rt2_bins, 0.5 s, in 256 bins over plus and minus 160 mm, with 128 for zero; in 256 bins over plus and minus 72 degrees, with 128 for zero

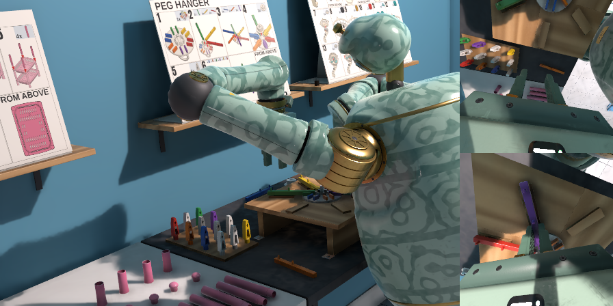R 330 -94 113, 1 1 -100, -50 87 1, 11. L 393 116 233, 1 0 -100, -100 2 -1, 36. Base. Camera -502 1168 610, 68 -69 -24, -72 -69 -9

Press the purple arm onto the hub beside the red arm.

0 126 128 137 128 128 128 255 128 128 128 128 128 128 172 128 128 128
